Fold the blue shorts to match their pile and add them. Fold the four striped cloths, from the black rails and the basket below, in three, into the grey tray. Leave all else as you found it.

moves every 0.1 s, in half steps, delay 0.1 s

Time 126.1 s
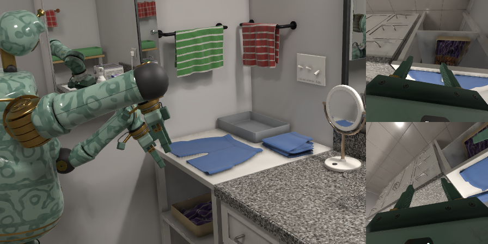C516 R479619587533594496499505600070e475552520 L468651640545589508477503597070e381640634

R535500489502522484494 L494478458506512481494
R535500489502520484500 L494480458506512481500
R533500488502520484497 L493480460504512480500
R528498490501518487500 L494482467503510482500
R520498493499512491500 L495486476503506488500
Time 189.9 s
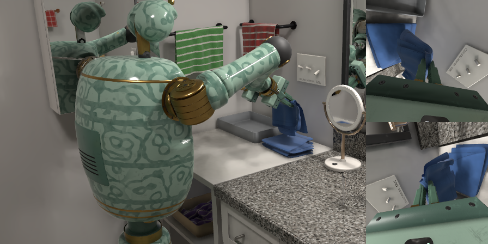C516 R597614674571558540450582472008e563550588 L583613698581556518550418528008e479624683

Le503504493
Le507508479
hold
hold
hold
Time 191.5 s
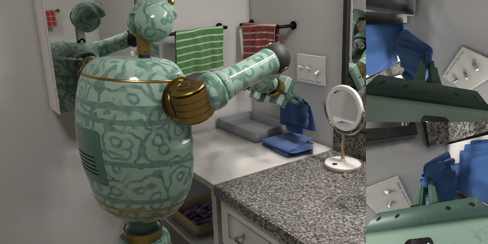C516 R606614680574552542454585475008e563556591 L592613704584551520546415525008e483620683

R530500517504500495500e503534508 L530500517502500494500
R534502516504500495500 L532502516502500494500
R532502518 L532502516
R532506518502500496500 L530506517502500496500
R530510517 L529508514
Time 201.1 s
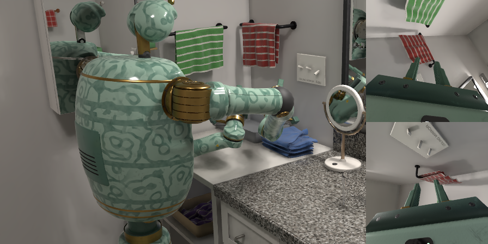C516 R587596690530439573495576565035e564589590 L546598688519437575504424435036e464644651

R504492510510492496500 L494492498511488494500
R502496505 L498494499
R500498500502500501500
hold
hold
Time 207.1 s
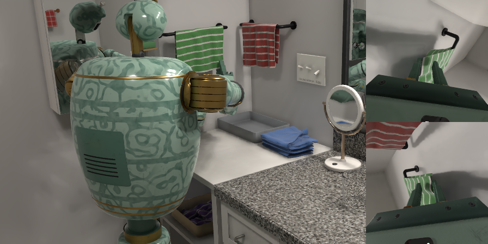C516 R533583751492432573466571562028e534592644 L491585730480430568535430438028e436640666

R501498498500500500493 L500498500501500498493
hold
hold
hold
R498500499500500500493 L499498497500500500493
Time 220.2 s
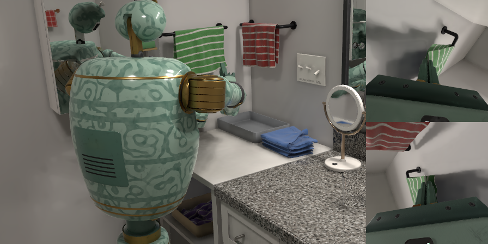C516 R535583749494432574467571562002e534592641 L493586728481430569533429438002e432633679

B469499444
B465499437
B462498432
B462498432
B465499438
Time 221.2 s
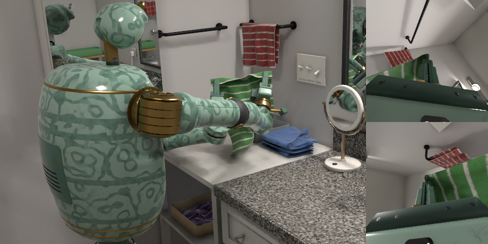C516 R571583678523432570493571570002e529592581 L524585675509430571507430429002e449633655

hold
hold
hold
hold
hold
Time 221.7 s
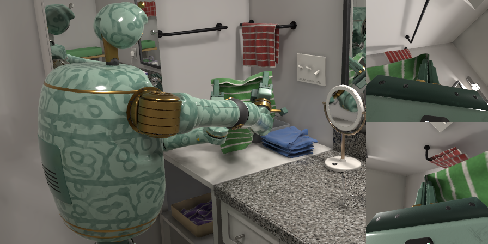C516 R571583678523432570494571570002e529592580 L524585675509430571507430429002e449633654

hold
hold
hold
hold
hold
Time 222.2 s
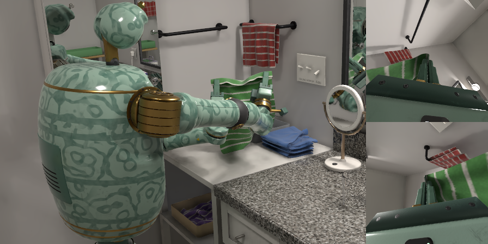C516 R571583678523432570493571570002e529592580 L524585675509430571507429429002e449633654

hold
hold
hold
hold
hold
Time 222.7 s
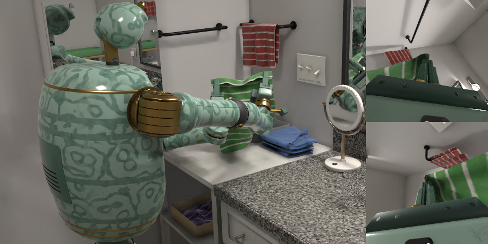C516 R571583679523432570493571570002e529592580 L524585676509430571507429429002e449633655

hold
hold
hold
hold
R498496495496502500500 L496494498496504500500
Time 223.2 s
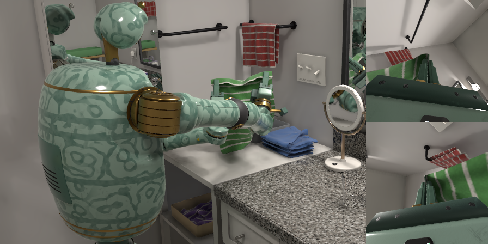C516 R571583679523432570493571570002e529592580 L524585676509430571507429429002e449633655

R496490488489506500500 L494486498491506501500
R494482478486510498500 L493480497485510500500
R492478473481510499500 L493478497480514500500
R491478470478512500500 L490476498478516500500
R489478469477514499500 L490476498478516500500
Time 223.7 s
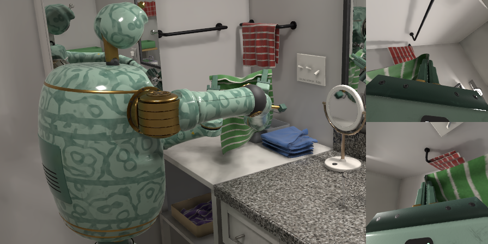C516 R570580674529442576499579561002e541581570 L522581675516440578501421439002e448634655

R489480469477514499500 L492476499476516501500
R488482471475514498500 L492476499476516501500
R487484473475512498500 L494480498476516501500
R487484473477514499500e506440470 L496482500476516501500
R487486475478514502500 L497484501476516501500
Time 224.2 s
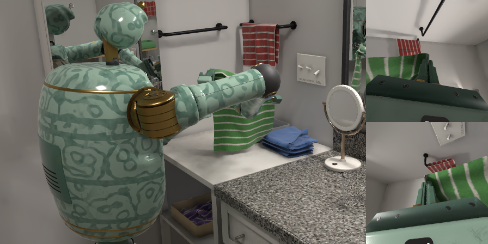C516 R568575666539460583506591541002e548564557 L521575675529459586494409459002e448635653

R486488477478514502500 L499488502477516503500
R483490478481516505500 L502492501480518507500
R485490479483516510500 L504492502483522510500
R483492478484516513500 L503490503485522511500
R481492477486518512500 L500490504485522511500
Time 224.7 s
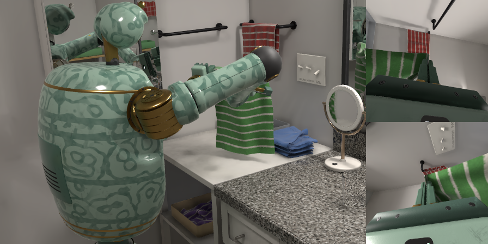C516 R564573659553479582505597522002e548552552 L521573676547478586495403478002e449635651

R483492478486518512500e487468499 L502492505484522513500e506494507
R483492478485516511500 L502494505484522513500
R481492479484516513500 L502494505485522511500
R481492477484518513500 L502494505485522511500
R481494477485518511500 L502494505486520514500
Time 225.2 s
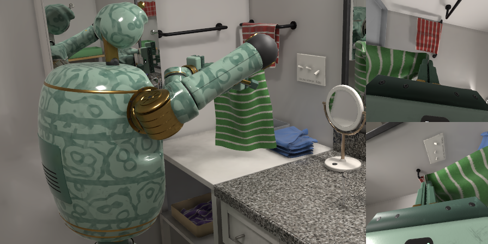C516 R559571653567498574496600507002e545544550 L522571677565497576503400493002e450634652

R481496479486518512500 L501494507486520514500
R479496478486518514500 L503496508484522513500
R479496478485518511500 L505498509485522511500
R479498478485518511500e475468513 L504498510485522511500
R478498480485518511500 L504500510484522513500
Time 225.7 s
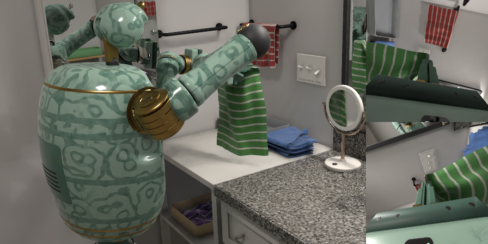C516 R553570646578516561485599494002e541537552 L523570679579515560515401506002e456631650

R477500482486516512500 L503500508485520511500
R479500483488516512500 L503500508487518510500
R484500487490512509500 L503500508490514509500
R488500488491508505500 L503502508492510508500
R492498492497506503500 L503500503497506503500
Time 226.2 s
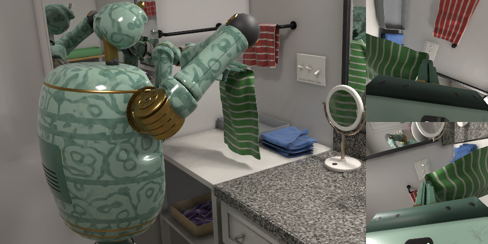C516 R548571642583530548474596485002e535530556 L524570682585529543526404514002e463625648

hold
R500500500
L498500499
hold
hold
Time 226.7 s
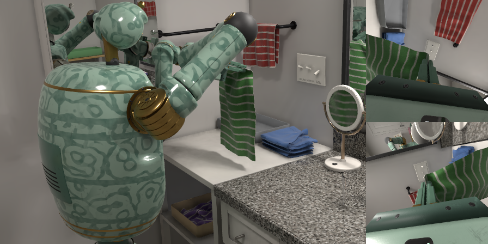C516 R547570641583531546473595485002e534529556 L525570682586530542527405515002e463624648

hold
R501498498
hold
hold
hold
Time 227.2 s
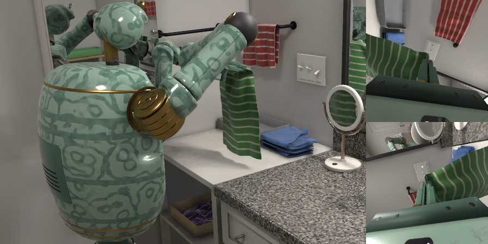C516 R548570641583531546473595485002e534529556 L525570682586530542527405515002e463624648

hold
hold
hold
hold
hold
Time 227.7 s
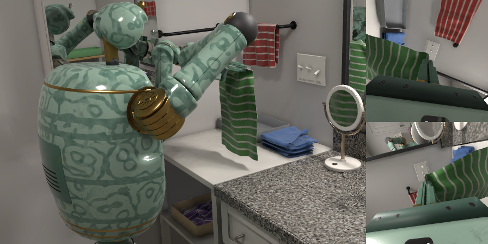C516 R548570641583531546473595485002e534529556 L525570682586530542527405515002e463624648

hold
hold
hold
hold
hold
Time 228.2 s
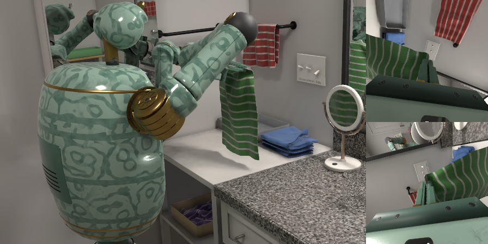C516 R548570641583531546473595485002e534529556 L525570682586530542527405515002e463624648

hold
hold
R498510499 L500510500499500502500
R500522500 L500522500
R502534501 L500534500
R502540501 L502538501
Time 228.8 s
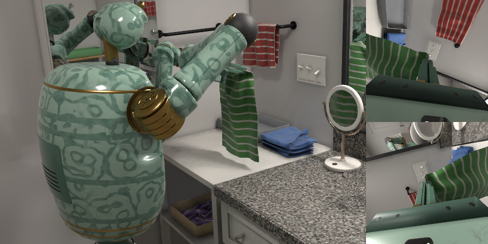C516 R548573641583531546473595485002e534530557 L525573682585531542527405515002e462626648

R507542503499500502500 L507540503499500502500
R516542509497500503500 L514542508497500503500
R525542513496500505500 L525544513496500505500
R530540517498498506500 L532542518498500506500
R535538519498500506500 L534538518498500506500
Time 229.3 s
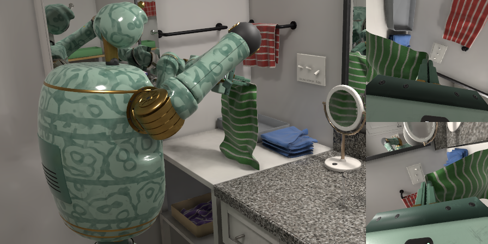C516 R551585643583533545471594483002e537537560 L528584684585534541529406517002e454632649

R535536519498500506500 L535536519498500506500
R536534522498498506500 L537534520497500503500
R540534523498498506500 L541534521497500503500e501496507
R540534523498500506500 L541534521498502506500e506494507
R540532523498500506500 L541532521498500506500
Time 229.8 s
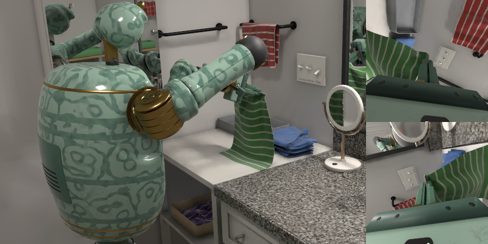C516 R562595649581539545466592481002e541547562 L539595690583539540534408519002e453632652

R538532522 L538532522498500504500
R535534519498498504500 L535534519498500504500
R530536517498498506500e500522511 L531536515498500506500
R526536515498500506500 L527536513496500505500
R518536510498500506500 L518536510497500503500
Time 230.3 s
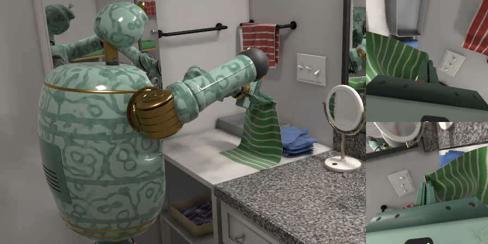C516 R573605655579543544462590479002e542555565 L550605696581544539538410521002e454629655

R510540506498500506500 L511540505498500506500
R500544500498500506500 L501544498497500507500
R492548494496500505500 L492546494498500506500
R482546490496498505500 L482546490498500506500
R477542488498500506500 L477542488496500505500
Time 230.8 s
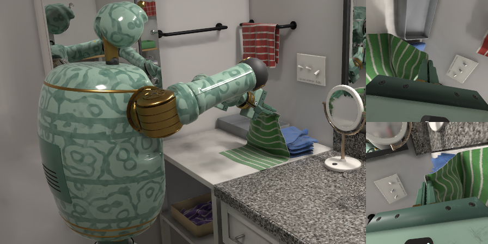C516 R575617656577549542458587476002e542562567 L552617697579549538543413524002e452631654

R474536485498500504500 L474538485e478528484
R471536481498500504500e502508501 L470536483498500504500
R467534480498500504500e499504502 L466534482498500504500
R464532478498500504500 L463530480498500504500
R460532477498500504500 L459530479498500504500
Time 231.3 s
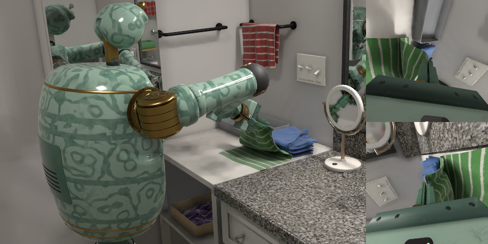C516 R568628652574552542454585474002e542565567 L544628693577552537546415526002e444638650

R460530477497500503500 L460532477498500506500
R460530477497500503500 L460530477
R458532476498500504500 L457530478497500503500
R458532476498500504500 L457530478497500503500
R460532477497502503500e494508510 L460532477498500504500
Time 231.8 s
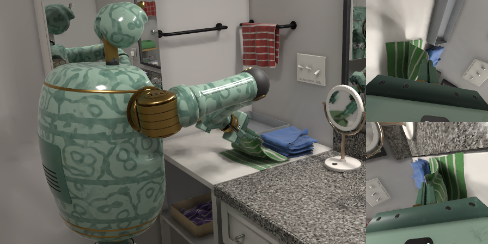C516 R556637646572555541452583473002e543569567 L533637687575555536548417527002e433644645

R462532478497502503500 L462534478498500506500
R463532480498500506500 L463532480498500506500
R465534481498500506500 L465534481498500506500e466512477
R464536478496500505500 L465536479496500505500
R464536478496500505500 L465536479496500505500
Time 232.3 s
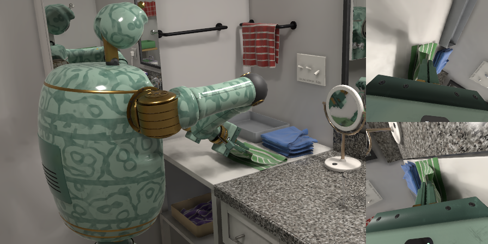C516 R546646640570559539448581471002e541573570 L523646681573559535552419529002e423649640

R465536481498500506500 L465534481498500506500
R463534480498500506500 L463532480498500506500
R462530478496500505500 L462530478498500506500
R462524478495500507500 L464526478497500507500
R465520481497500507500 L465520481495500507500
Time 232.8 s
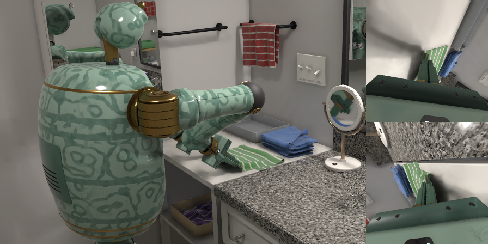C516 R536656634568563538445577469002e540580571 L513656676570563533555423531002e412651635

R472516484 L469514485496500505500
R479510487498500504500 L477510488498500504500
R488504493
L497502497
hold
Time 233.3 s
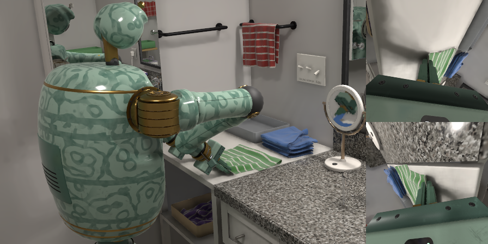C516 R529660631565567536441574467002e539582572 L506659672567567532558426533002e405651632

hold
hold
L500498500
hold
L503498499
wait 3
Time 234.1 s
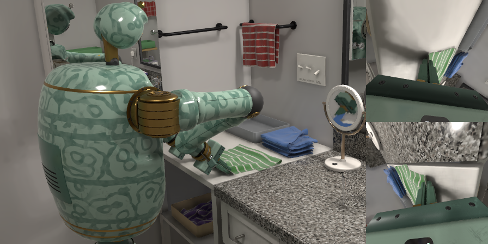C516 R529660631565567536441574467002e539582572 L506659672567567532558426533002e406651632

R499498497
R500500494e499494502 L498500499
R504500491
R505498489 L496498500
R505498487
R505500487
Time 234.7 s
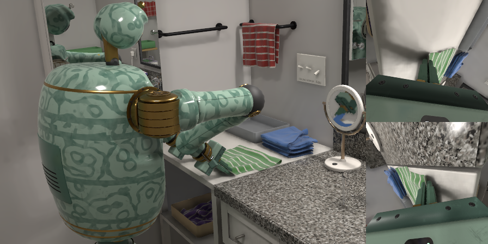C516 R530660629565567536441574467002e540581571 L506659672567567532558426533002e405651632

R504500491 L498500499e502500494
R503498493 Le500500494
hold
hold
hold
R500498500500500500506 L501498503500500500510
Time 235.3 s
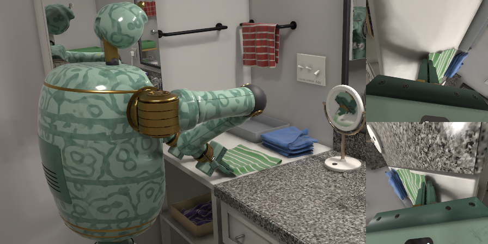C516 R531660627565567536441574467002e541581570 L505659672567567532558426533002e405651631

R502496501500500500512 L503494503500500500512
R504494502 L502496501
R504494502 L502496501
R498494499 L498494499
R493494497 L493494497
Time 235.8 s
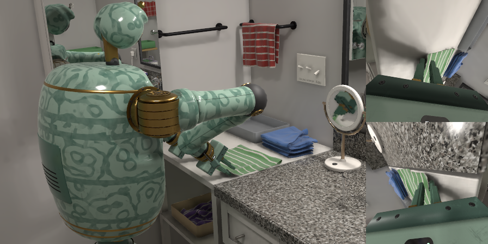C516 R531659627565567536441574467014e541580569 L506659672567567532558426533014e406651632

R486494492 L488494493
R482492490 L482492490
R482490490 L480490490
R480490490 L482492490
R484492491 L486492492
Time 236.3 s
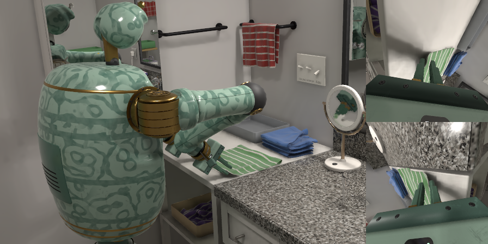C516 R528657625564567536441574467014e541579570 L503657671567567532558426533014e404651631

R492494494500500500506 L493492495500500500506
R504486506501498503500 L506486500501498503500
R516476518502494505509 L521478507501496507514
R529476529502492512500 L538478512500494511500
R538480538501492518507 L550484514498494516507e602496499
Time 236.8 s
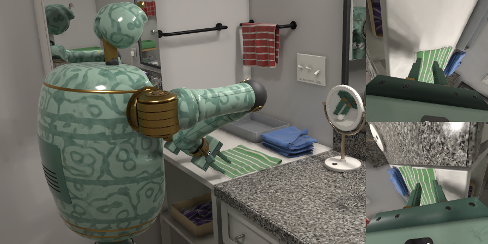C516 R527653626562568538441573467029e542577569 L503653670565568533560427533029e407652630

R549486544501490524500 L562490517494494524500e623486501
R554494546498490530507 L570494520493496527507e630472506
R551498545495490533500 L566498519492496529500e618462508
R543498537495490533500 L552500515490496528500
R532500526496492531500 L537502511490496528500
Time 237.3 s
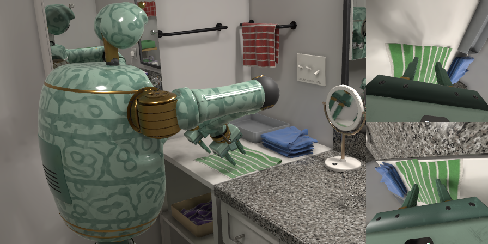C516 R540651637541581541428557460043e548573559 L520651675547582532572443540043e439646631

R523502518493496532503 L527504507490498528503
R516504513491498531500 L521506507490498530500
R514506512491498531500 L517506505488498530500
R511510509491498531500 L514508504488500530500
R508510508490498530503 L510510502490500530503
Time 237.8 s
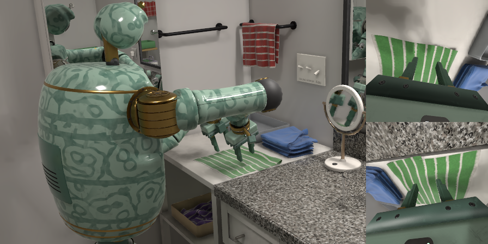C516 R547652643514592536416530454046e549575557 L527653678521595523584470546046e459633633

R505512504490498528500 L506510500491498527500
R501512503491498527500 L502510501490498524500
R499510502493498521500 L498510499492500520500
R497506501496498516500 L496506498494500515500
L496502498
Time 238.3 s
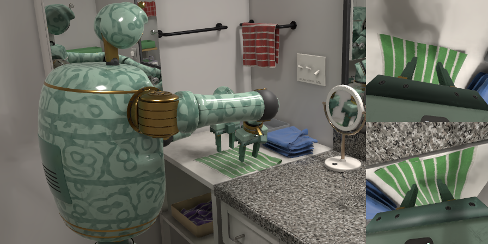C516 R548655644488595528413503451049e547583560 L529656678496599513587497549049e470622636

hold
L501500498500500500500
R499500497 L500500500
hold
hold
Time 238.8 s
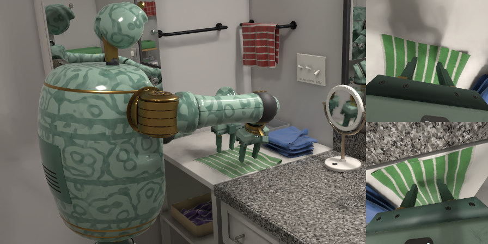C516 R548656644485595527413500451049e547584560 L529656678493599512587500549049e471620637

hold
hold
L498500499
hold
L499498497
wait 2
R500502500 L500502500
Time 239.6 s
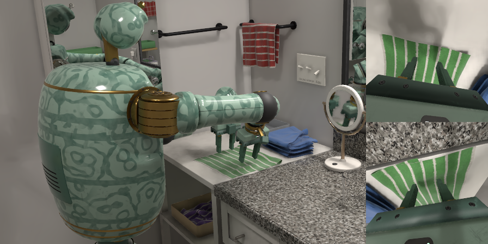C516 R548656644485595527413500451049e547584560 L529656678493599512587500549049e471620637

R500506500500500500503 L500506500500500500503
R503510499500500500503 L501510498
R503514499 L501514498
R501516498 L503516499
R500516500 L500516500
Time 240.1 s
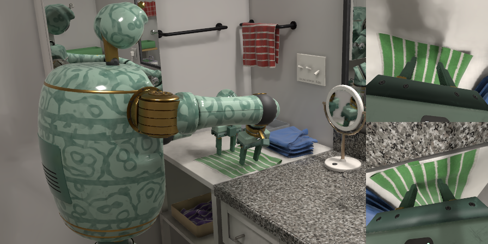C516 R548659644485595527413500451052e546585561 L529659678493599512587500549052e470621637

R500512500 L500512500
R498508499 L499508497
Re499496502
L500506500500500500497
R502498501500502500497 L500504500500500500509
